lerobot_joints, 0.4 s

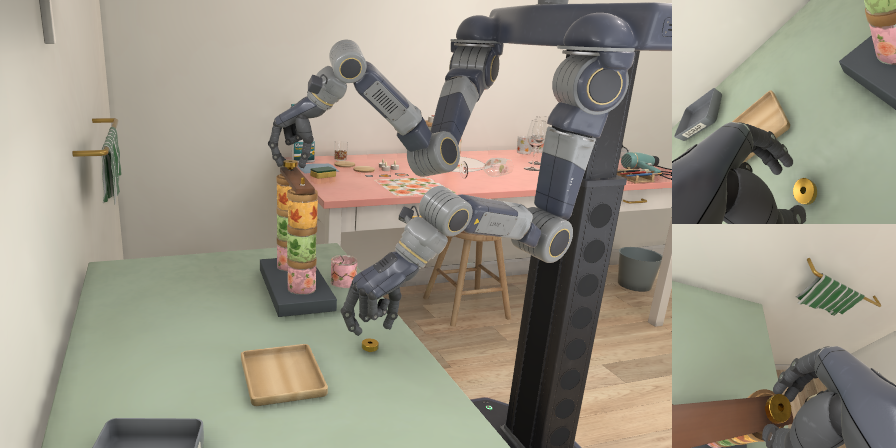R joints -42 57 24 77 -53 -101 36, 577 -63 1076, -1 0 -100, 80 -60 0, 32, tips 16 23 125, 24 70 126, 7 70 126, -10 43 56, -22 41 51. L joints -10 12 28 95 7 -70 -21, 503 269 854, 0 0 -100, -100 3 0, 41, tips 15 -19 124, 24 -75 125, 6 -75 125, -10 -41 66, -22 -39 60. Torso joints 644. Base. Camera 838 1118 1344, -28 -91 -32, -96 28 3
{"right_j1.pos": -41.6, "right_j2.pos": 56.6, "right_j3.pos": 23.7, "right_j4.pos": 77.2, "right_j5.pos": -52.5, "right_j6.pos": -100.8, "right_j7.pos": 36.2, "right_grip.pos": 33, "right_thumb_x.pos": 15.9, "right_thumb_y.pos": 23.2, "right_thumb_z.pos": 124.8, "right_index_x.pos": 23.8, "right_index_y.pos": 70.0, "right_index_z.pos": 126.0, "right_middle_x.pos": 6.6, "right_middle_y.pos": 70.5, "right_middle_z.pos": 125.7, "right_ring_x.pos": -10.2, "right_ring_y.pos": 42.7, "right_ring_z.pos": 56.3, "right_little_x.pos": -21.8, "right_little_y.pos": 41.5, "right_little_z.pos": 51.3, "left_j1.pos": -10.4, "left_j2.pos": 11.5, "left_j3.pos": 28.3, "left_j4.pos": 94.7, "left_j5.pos": 7.4, "left_j6.pos": -70.2, "left_j7.pos": -21.0, "left_grip.pos": 43, "left_thumb_x.pos": 14.7, "left_thumb_y.pos": -18.6, "left_thumb_z.pos": 124.4, "left_index_x.pos": 23.8, "left_index_y.pos": -74.9, "left_index_z.pos": 125.1, "left_middle_x.pos": 5.9, "left_middle_y.pos": -75.1, "left_middle_z.pos": 125.3, "left_ring_x.pos": -10.3, "left_ring_y.pos": -40.5, "left_ring_z.pos": 66.0, "left_little_x.pos": -21.7, "left_little_y.pos": -39.1, "left_little_z.pos": 59.6, "t1.pos": 643.6, "forward.pos": 0.0, "left.pos": 0.0, "turn_left.pos": 0.0}

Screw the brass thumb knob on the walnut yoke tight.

{"right_j1.pos": -33.4, "right_j2.pos": 52.5, "right_j3.pos": 27.4, "right_j4.pos": 88.3, "right_j5.pos": -17.9, "right_j6.pos": -97.7, "right_j7.pos": -15.2, "right_grip.pos": 36, "right_thumb_x.pos": 14.9, "right_thumb_y.pos": 21.9, "right_thumb_z.pos": 124.8, "right_index_x.pos": 23.8, "right_index_y.pos": 71.6, "right_index_z.pos": 125.8, "right_middle_x.pos": 6.6, "right_middle_y.pos": 71.8, "right_middle_z.pos": 125.2, "right_ring_x.pos": -10.1, "right_ring_y.pos": 40.7, "right_ring_z.pos": 64.2, "right_little_x.pos": -20.9, "right_little_y.pos": 39.4, "right_little_z.pos": 58.0, "left_j1.pos": -10.4, "left_j2.pos": 11.6, "left_j3.pos": 28.3, "left_j4.pos": 94.6, "left_j5.pos": 7.4, "left_j6.pos": -70.2, "left_j7.pos": -21.0, "left_grip.pos": 44, "left_thumb_x.pos": 15.0, "left_thumb_y.pos": -18.7, "left_thumb_z.pos": 124.4, "left_index_x.pos": 23.8, "left_index_y.pos": -75.0, "left_index_z.pos": 125.1, "left_middle_x.pos": 5.9, "left_middle_y.pos": -75.0, "left_middle_z.pos": 125.5, "left_ring_x.pos": -10.3, "left_ring_y.pos": -40.5, "left_ring_z.pos": 66.1, "left_little_x.pos": -21.5, "left_little_y.pos": -38.7, "left_little_z.pos": 59.7, "t1.pos": 643.6, "forward.pos": 0.0, "left.pos": 0.1, "turn_left.pos": 0.0}
